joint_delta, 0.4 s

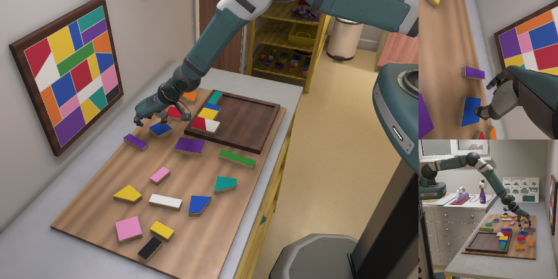R joints 18 71 77 -10 -35, 713 -213 66, 7 -38 -92, 99 17 1, 33, tips 15 14 124, 15 79 125, 7 43 74. Torso joints 763. Base. Camera 492 621 746, 3 -75 -66, -100 -5 0

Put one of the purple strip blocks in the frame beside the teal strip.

R456557389562510501t500500500i500500500m500500500 B500500500
